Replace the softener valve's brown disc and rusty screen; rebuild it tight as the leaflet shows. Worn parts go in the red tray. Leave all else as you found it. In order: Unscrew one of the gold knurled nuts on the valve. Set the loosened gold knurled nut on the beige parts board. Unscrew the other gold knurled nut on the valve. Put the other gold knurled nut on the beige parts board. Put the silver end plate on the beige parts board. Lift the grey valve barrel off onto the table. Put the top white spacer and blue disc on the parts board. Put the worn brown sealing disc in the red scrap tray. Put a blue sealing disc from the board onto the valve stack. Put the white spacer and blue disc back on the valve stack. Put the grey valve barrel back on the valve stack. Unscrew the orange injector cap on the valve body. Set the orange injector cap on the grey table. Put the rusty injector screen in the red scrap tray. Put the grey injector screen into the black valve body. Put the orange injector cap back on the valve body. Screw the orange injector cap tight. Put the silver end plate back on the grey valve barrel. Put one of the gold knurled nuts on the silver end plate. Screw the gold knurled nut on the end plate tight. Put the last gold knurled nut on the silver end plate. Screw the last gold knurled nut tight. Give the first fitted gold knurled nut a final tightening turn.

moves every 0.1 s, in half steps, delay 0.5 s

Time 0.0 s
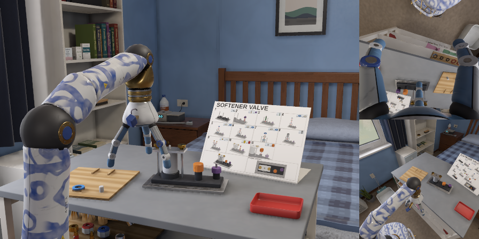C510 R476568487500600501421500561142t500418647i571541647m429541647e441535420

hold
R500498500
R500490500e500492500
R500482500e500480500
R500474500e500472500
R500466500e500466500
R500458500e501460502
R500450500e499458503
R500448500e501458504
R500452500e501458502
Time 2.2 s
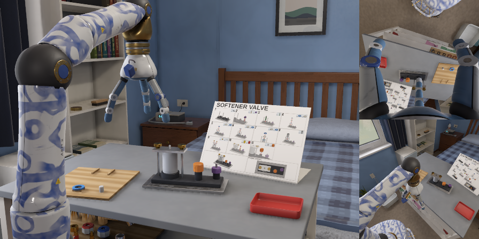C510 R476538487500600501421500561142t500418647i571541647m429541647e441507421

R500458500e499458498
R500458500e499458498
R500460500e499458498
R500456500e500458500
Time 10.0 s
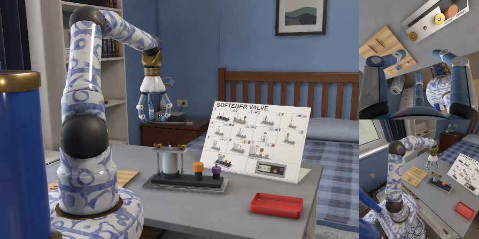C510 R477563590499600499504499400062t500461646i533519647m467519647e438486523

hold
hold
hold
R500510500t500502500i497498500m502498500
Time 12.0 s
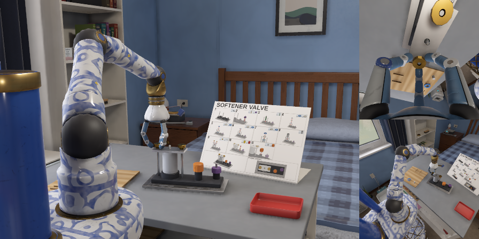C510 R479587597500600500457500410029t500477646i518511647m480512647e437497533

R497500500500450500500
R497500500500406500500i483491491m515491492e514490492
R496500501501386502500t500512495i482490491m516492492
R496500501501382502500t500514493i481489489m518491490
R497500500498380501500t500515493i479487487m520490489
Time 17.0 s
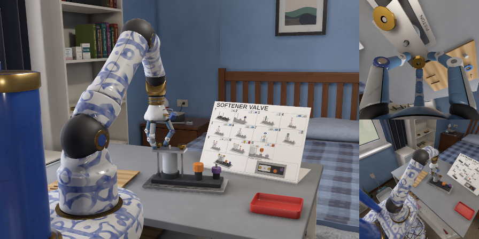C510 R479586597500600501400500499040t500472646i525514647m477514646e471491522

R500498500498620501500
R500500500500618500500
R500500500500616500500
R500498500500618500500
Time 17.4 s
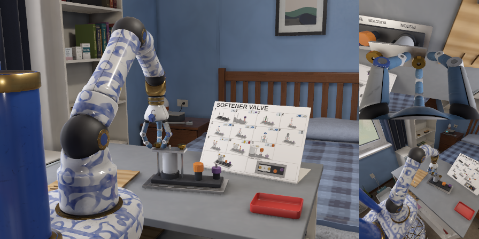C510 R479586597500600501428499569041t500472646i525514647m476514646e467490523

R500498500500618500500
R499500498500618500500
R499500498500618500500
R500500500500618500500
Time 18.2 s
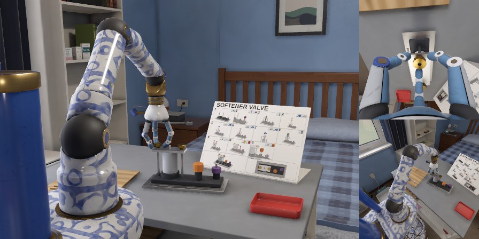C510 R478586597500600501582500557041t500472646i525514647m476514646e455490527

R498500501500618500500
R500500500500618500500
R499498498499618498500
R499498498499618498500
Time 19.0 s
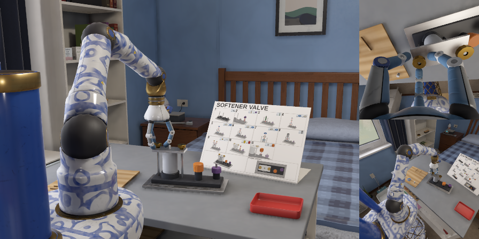C510 R479586597499600501541501409041t500472646i525514647m476514646e444493530

hold
hold
R500500503t500502500i498498500m502499500
R500500503499496498500t500505500i496497500m504498500
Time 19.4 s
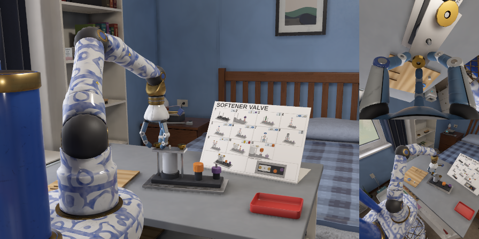C510 R478586597500600501459501409041t500472646i525514647m476514646e437496533

hold
R500500500500496500500t500504500i495498500m504498500
Rt500504500i495498500m504498500
R502498499500496500500t500504500i495498500m504498500
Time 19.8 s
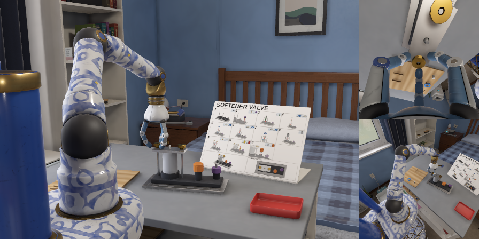C510 R478586597500600501457500410040t500472646i524514647m476514646e437496533

R502498499500494500500t500504500i499500500m504498500
R500500500500484500500t500499500m504497500
R500500500500446500500t500504498i494496497m504497498
R499500498500406500500t500510496i486491493m512493494
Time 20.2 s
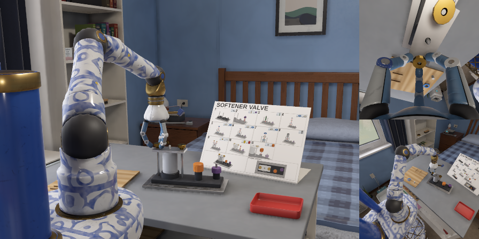C510 R479586597500600500460500409031t500477646i520512647m480512646e437496533

R500498500500386500500t500515494i482487490m516493491
R500498500500382500500t500515493i481487489m518492490
R500498500500382500500t500516492i480486488m520491489
R499498498500382500500t500516492i479485487m521490488
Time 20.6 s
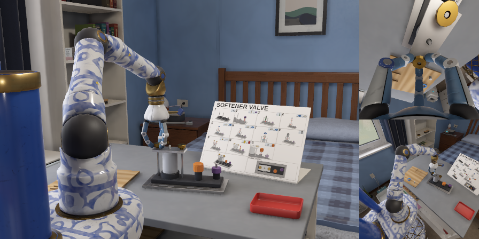C510 R478586597500600500478500402027t500478647i519512647m482509647e439495532

R499498498498382501500
R499498498500382503500
R498498501501382502500
R497498500500382500500
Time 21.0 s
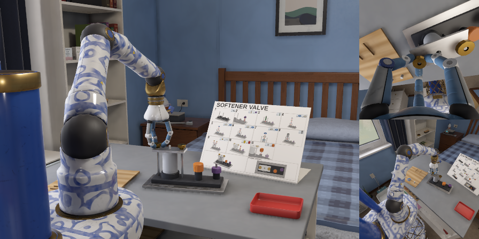C510 R479586597501600500551500414024t500481646i517511646m483509646e443493531

R497498500500382500500
R499498498498382501500
R499498498498382501500
R497498500498382501500
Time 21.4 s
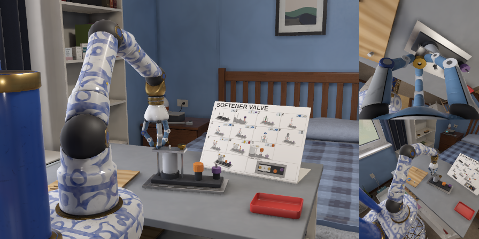C510 R479586597500600500599500483023t500481646i517511646m483509646e449491529

R499496498500382500500
R499498498500382500500
R499498498498382501500i480484487m521491488
R499498498498382501500
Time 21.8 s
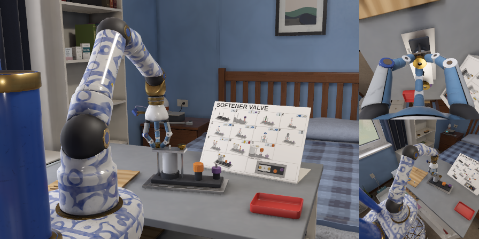C510 R479586597501600500568499573023t500481646i517511646m483510646e457489526

R499498498498382501500
R499496498500382500500
R499498498500382500500
R499498498500382500500
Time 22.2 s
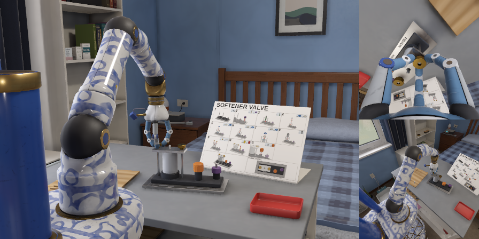C510 R479586597501600501487499599023t500481646i517511646m483509646e463489524

R499498498500382500500
R499498498500382500500
R499496498499382498500
R499496498499382498500e520506497
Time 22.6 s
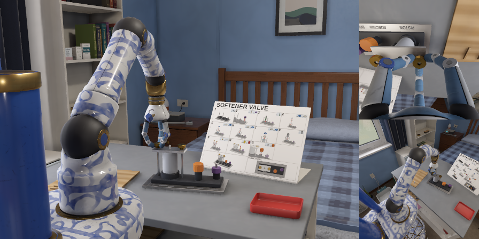C510 R479586597500600501415500553023t500481646i517511646m483510646e469490523

R499498498500382500500
R500498500500382500500
R500496500500382500500
R500496500500392500500
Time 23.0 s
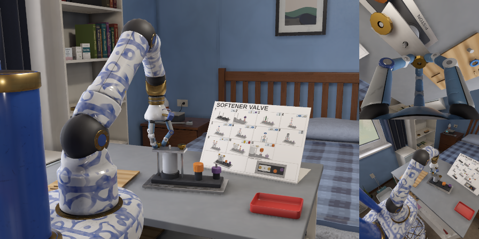C510 R479586597500600501405501468023t500481646i518510646m484510646e475492522

R500496500500432500500
R500498500500474500500
hold
hold
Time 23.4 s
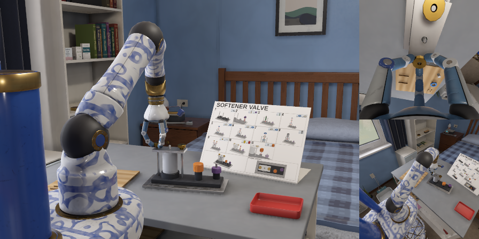C510 R479586597501600500464500407023t500481646i518510646m484510646e480494521

R502496499501504502500t500512495i483489491m515492492
R500496497501506502500t500504499i494496498m505497498
R500498497500506500500t500499500i501500500m499500500
R502498499500516500500i501501500m499501500
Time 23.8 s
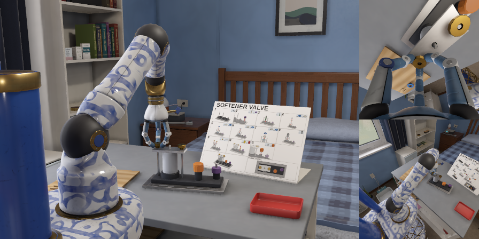C510 R479586597501600500495500400023t500481646i518510647m484510646e482495521

R502498499500554500500t500499499i501501499m499501499
R500498500500594500500t500498499i501502499m498501499
R499500498500614500500t500495500i505503500m495502500
R500500500500620500500t500494500m493502500
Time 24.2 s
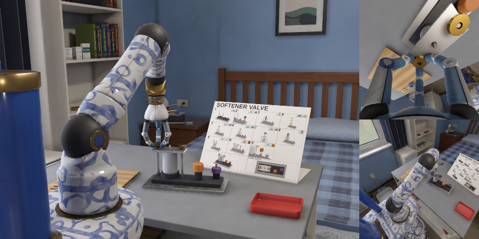C510 R479586597500600501491501400026t500479647i519510647m483510646e482494520

R500500500500620500500t500496500m495502500
R500498500500618500500t500498500i501501500m497501500
R500500500500618500500
R500500500500618500500m500500501
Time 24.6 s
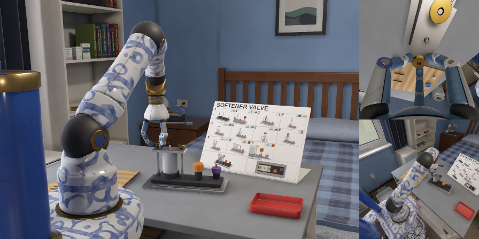C510 R479586597500600501437501422031t500476646i521512646m481512646e478492521

R500498500500618500500
R499498498500618500500
R500500500500618500500
R500500500501618502500
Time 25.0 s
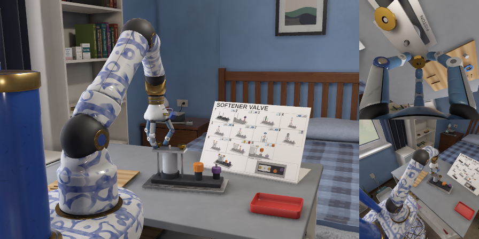C510 R479586597501600501400501500040t500472646i524514647m476514646e472490522

R500500500501618502500
R502500499500618500500
R500498500500616500500
R500498500500618500500
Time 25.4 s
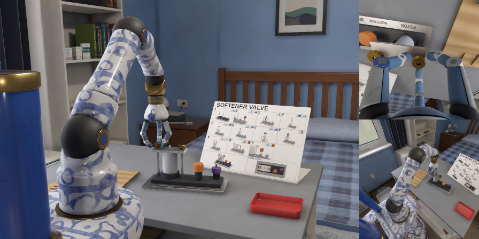C510 R479586597501600501436500577040t500472646i524514647m476514647e466489524

R500500500500618500500
R500500500500618500500
R500500500500618500500
R500500500500618500500
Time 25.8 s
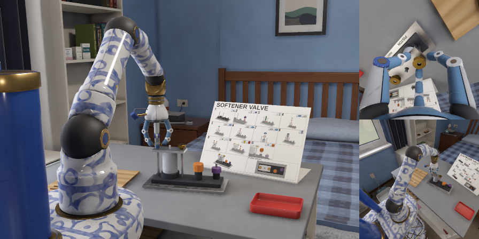C510 R479586597500600501519499598040t500472646i524514647m476514647e460489525

R502500499500618500500
R500500497500618500500
R499500498500618500500
R500500500502618499500
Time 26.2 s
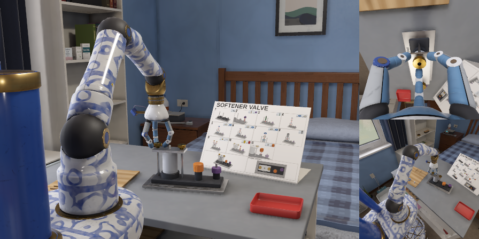C510 R479586597500600500588500548040t500472646i524514647m476514647e454490527

R501500502502618499500
R500500500500618500500
R500500500500618500500
R500498500500618500500
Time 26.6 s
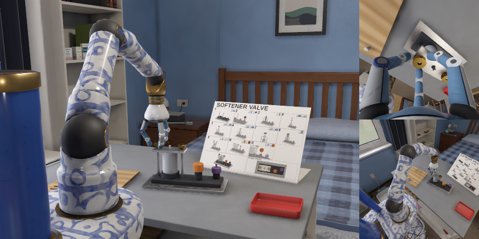C510 R479586597500600500593501463040t500472646i524514647m476514647e449491529

R499500498500618500500
R500500500500610500500
R500500500500568500500
R500500500499524498500
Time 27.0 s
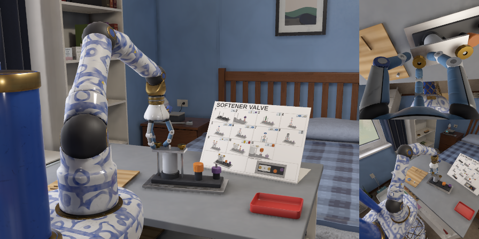C510 R479586597500600501530501405040t500472646i524514647m476514647e443493530

hold
R500500500500500500500
Rt500502500i497499500m503498500
Rt500504500i495498500m505497500
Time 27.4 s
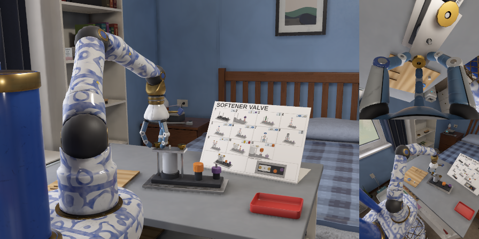C510 R478586597500600501459501409040t500472646i524514647m476514647e438495532

R501498502500498500500
R501498502500496500500t500504501i496497500m505497500
R500500500500496500500t500504501i496497500m505497500
R500500500500496500500t500505500i496497500m505497500
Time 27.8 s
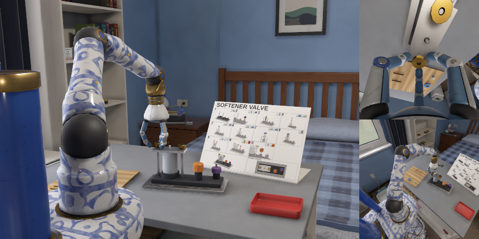C510 R479586597500600501457501410040t500472646i524514647m476514647e438495532

R500500500500496500500t500506500i500500499m501500500
R500500500500494500500t500507497i491495496m509495496
R500500500500484500500t500513494i483490491m517491491
R500500500500446500500t500517490i477486486m524487485
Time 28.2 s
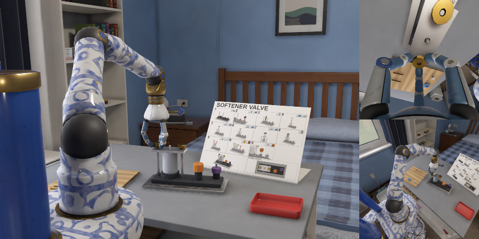C510 R479586597500600501459501409029t500477647i519511647m481511647e438495532

R500500500500406500500t500517491m522488486
R500498500500386500500
R500498500500382500500i479486487m522489487
R500498500500382500500i480485487
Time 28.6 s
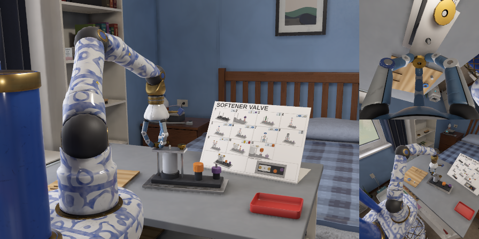C510 R479586597500600501465501406025t500480647i518511647m483510647e438495532

R500498500500382500500
R498498501498382501500
R498498501498382501500
R500498500501382502500i480484487m523491487
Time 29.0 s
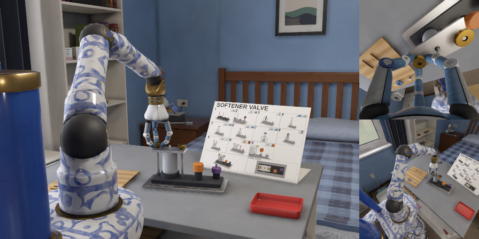C510 R479586597500600501541500409024t500481646i517512646m483508646e444492530

R499498498501382502500
R497498500500382500500
R497498500498382501500
R497498500498382501500
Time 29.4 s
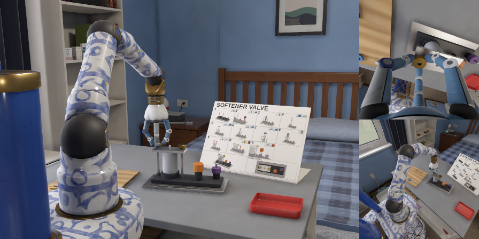C510 R479586597501600500596499473024t500481646i517512646m483509646e450491528

R497498500501382502500t500515493i478487487m521487487
R497496500501382502500
R497496500498382501500
R497498500497382500500i477488487m521487487
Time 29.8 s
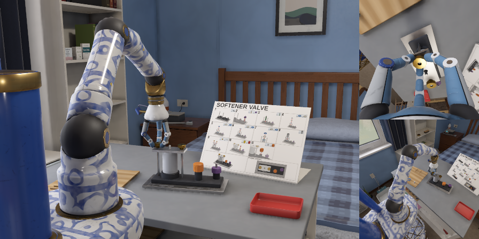C510 R479586597501600500582499557024t500481646i519510646m485511646e456489526

R498498497500382500500
R498498497500382500500
R499498498500382500500
R499498498498382501500
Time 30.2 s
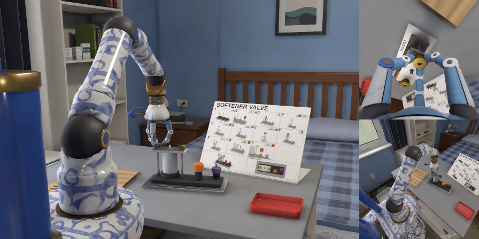C510 R479586597500600501508499600024t500481646i518510646m484511646e462489525

R499498498498382501500
R499498498500382500500
R499496498500382500500
R500496500500382500500
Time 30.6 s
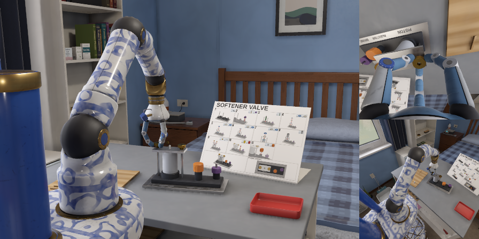C510 R479586597501600501437500578024t500480646i517510646m483510646e466489523

R500498500500382500500
R500498500500382500500
R500498500500382500500
R500496500500382500500
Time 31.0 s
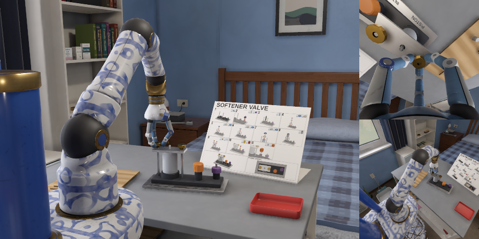C510 R479586597500600500401500490024t500480646i517510646m483510646e474491522

R500496500501390502500
R500498500501432502500
R500498500502474499500
hold
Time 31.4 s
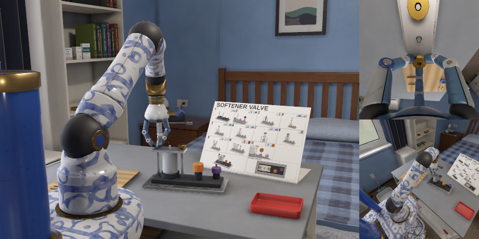C510 R479586597500600500444500417024t500480646i517510646m484510646e480494521

hold
R500496500501504502500t500512495i483491491m517491491
R499496498500506500500t500504498i494497497m506497497
R500498497500508500500t500499500i500501500m499500500
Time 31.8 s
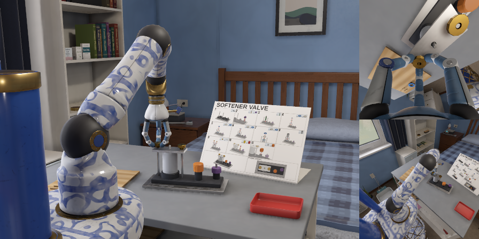C510 R479586597500600500494500400024t500480646i517510646m484510646e483495520

R502498499500516500500t500499500i501501500m499500500
R502498499500554500500t500499500i501501500m498501500
R500498500500594500500t500498500i502501500m498501500
R497500500498614501500t500494500i505503500m494503500
